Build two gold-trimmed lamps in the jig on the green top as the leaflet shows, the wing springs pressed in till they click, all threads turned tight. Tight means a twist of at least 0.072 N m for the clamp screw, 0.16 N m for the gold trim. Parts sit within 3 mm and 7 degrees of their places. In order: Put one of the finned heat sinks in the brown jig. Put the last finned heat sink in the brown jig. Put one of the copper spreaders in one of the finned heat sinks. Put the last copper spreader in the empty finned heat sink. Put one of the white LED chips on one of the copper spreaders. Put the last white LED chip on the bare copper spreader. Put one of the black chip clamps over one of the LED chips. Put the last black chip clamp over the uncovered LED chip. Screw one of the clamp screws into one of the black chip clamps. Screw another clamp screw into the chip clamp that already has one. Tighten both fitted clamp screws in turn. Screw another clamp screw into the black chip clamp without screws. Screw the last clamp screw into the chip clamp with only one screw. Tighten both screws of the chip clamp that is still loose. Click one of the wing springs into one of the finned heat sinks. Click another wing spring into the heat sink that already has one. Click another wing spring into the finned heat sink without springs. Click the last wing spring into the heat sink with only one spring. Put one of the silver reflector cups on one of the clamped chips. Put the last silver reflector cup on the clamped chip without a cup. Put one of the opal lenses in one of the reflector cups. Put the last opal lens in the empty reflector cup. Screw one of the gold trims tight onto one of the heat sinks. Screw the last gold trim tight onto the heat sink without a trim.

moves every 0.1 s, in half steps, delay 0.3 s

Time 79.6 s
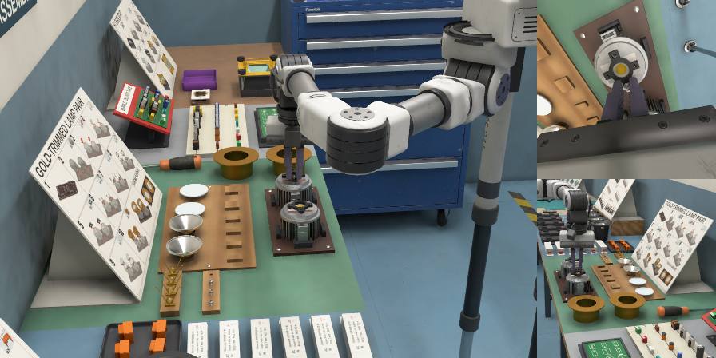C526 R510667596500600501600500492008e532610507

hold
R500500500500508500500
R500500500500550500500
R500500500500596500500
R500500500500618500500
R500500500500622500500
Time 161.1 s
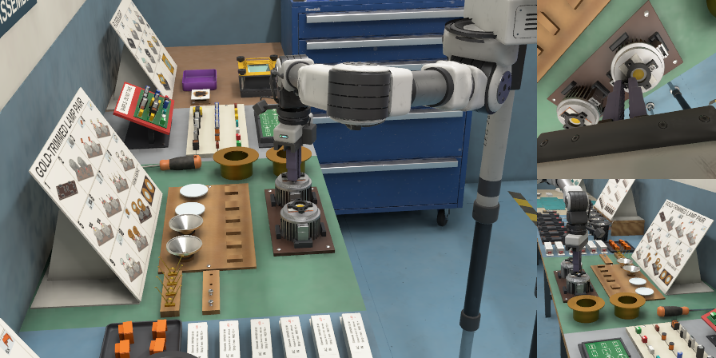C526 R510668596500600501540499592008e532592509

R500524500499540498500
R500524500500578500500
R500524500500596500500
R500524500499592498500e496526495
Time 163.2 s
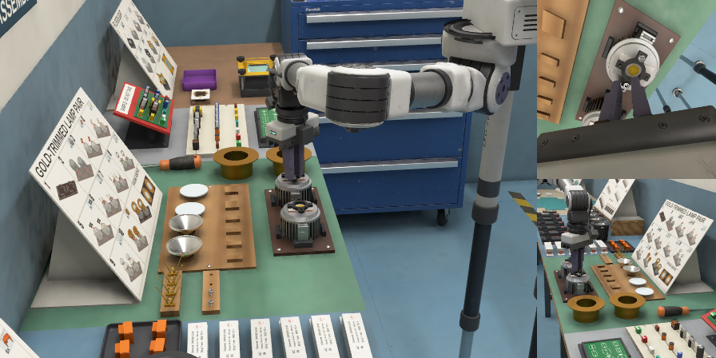C526 R510666597501600501550499587015e532591510

R497500523500392500500
R499500522500392500500
R499500522500392500500
R499502518500392500500
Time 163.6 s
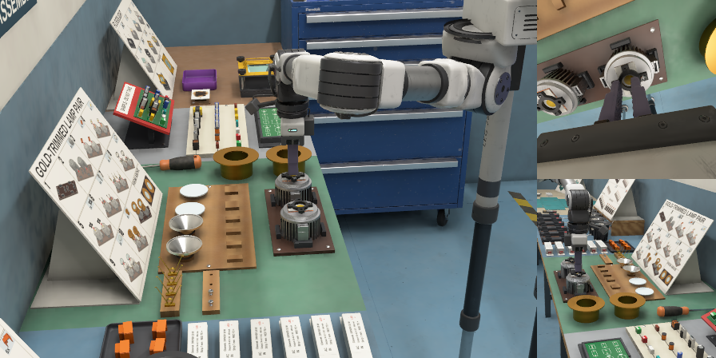C526 R510666601500600500483500598015e529588515

R499504513500392500500
R499504512500390500500
R500504509500390500500
R500506504500398500500
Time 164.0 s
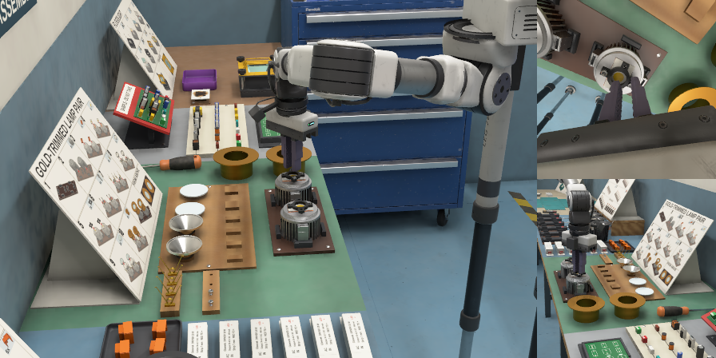C526 R509666606500600500413500549015e526584519

R501510502500436500500
R500510500500476500485
hold
hold
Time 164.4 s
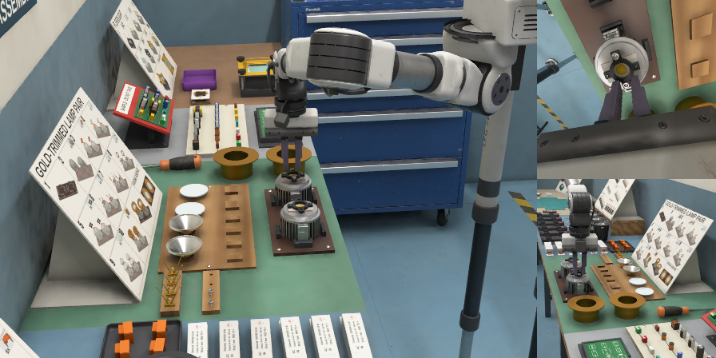C526 R509668607500600500400500492015e526581521

hold
hold
hold
hold
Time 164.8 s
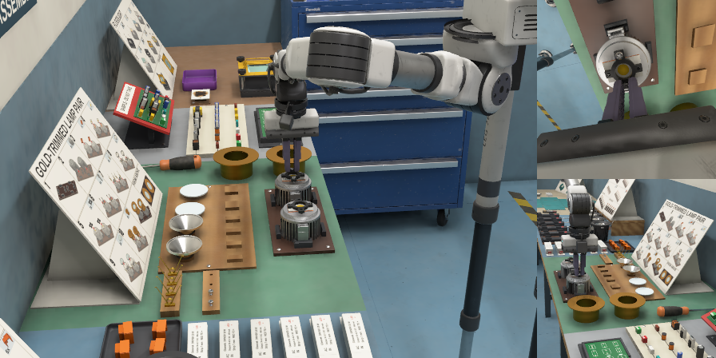C526 R509668607500600501400500492008e526581522

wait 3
R500506500
R500514500
R500522500500508500500
R500524500500548500500
R500524500501590497500
R500524500501612497500
R499524498502618499500
R500524500502620499500
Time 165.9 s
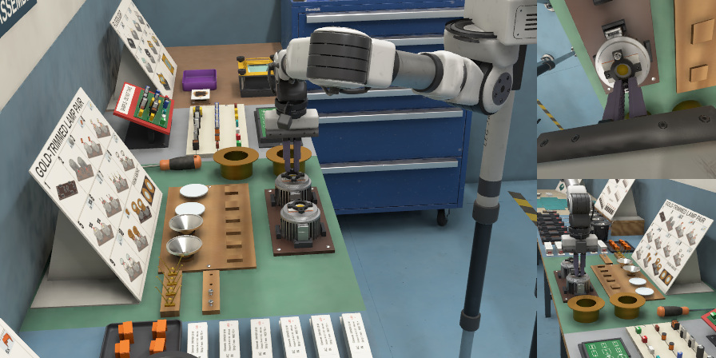C526 R509668607500600501401500513008e525583521

R500524500500620500500
R500524500500618500500
R499524498499618498500
R497524499502620499500
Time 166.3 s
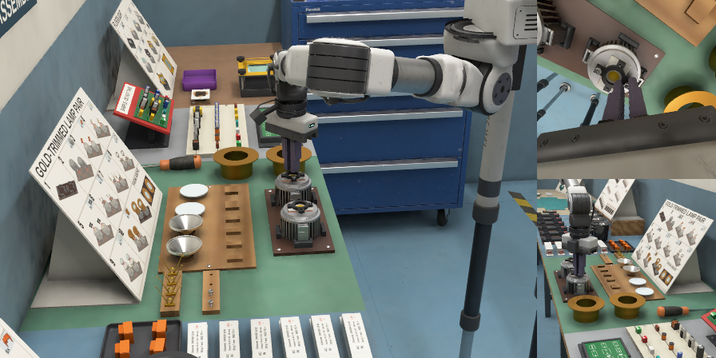C526 R509668607500600501443499582008e525586520

R497524499502612499500
R500524500500572500500
hold
hold
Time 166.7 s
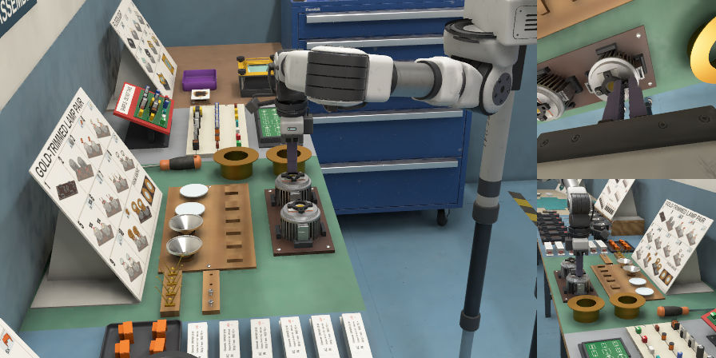C526 R510668607500600501522499598008e525589519

hold
R497524499499542498500
R498524501501580497500
R498524501502596499500
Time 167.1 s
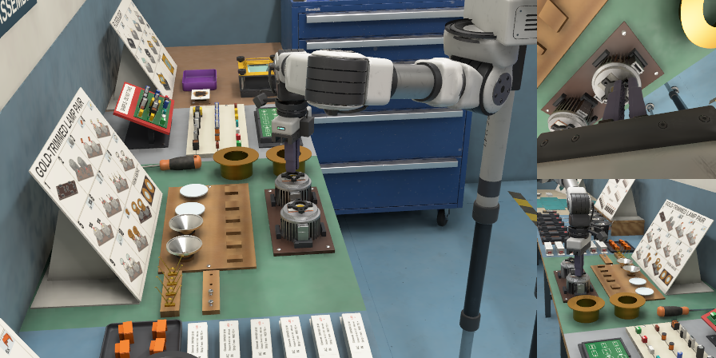C526 R510668607500600500542500591008e524589519

R498524501502592499500
R498524501500562500500
hold
hold
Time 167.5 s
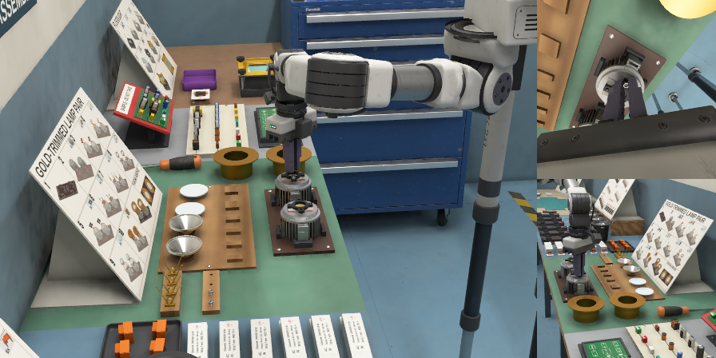C526 R510668607500600500581500558008e524591519

hold
R498514501501502497510
R498506501501502497507
R498504501
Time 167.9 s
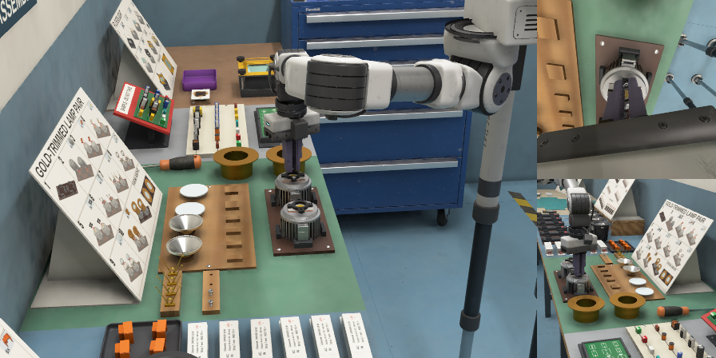C526 R510668606500600500591500542008e524591519

hold
hold
hold
hold
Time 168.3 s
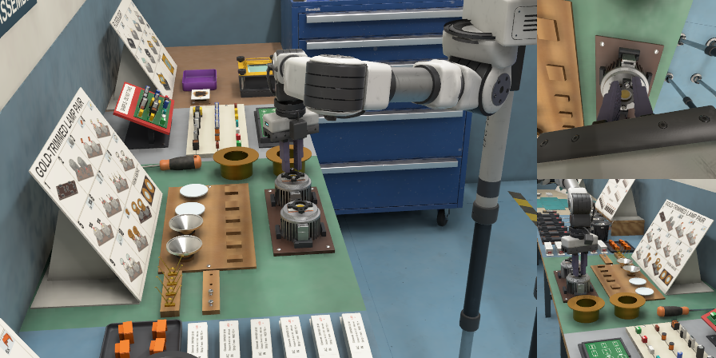C526 R509668607501600500591499542017e524591519

R498480495500488500500
R492460482500474500500
R479464448500468500500
R465484415500468500500
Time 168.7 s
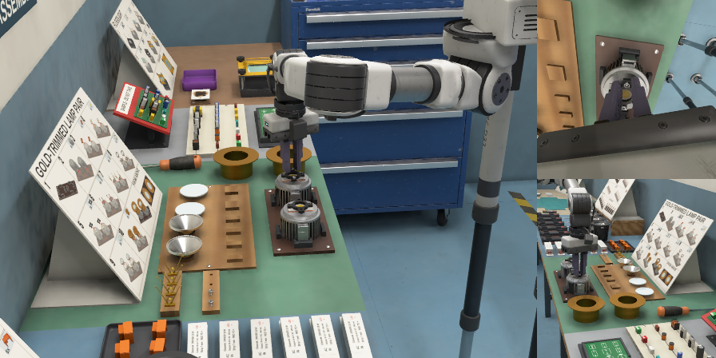C526 R509665606501600500588499547015e525590518

R458500398500466500500
R456508395500466500505
R456512395500468500500
R456514395500468500500
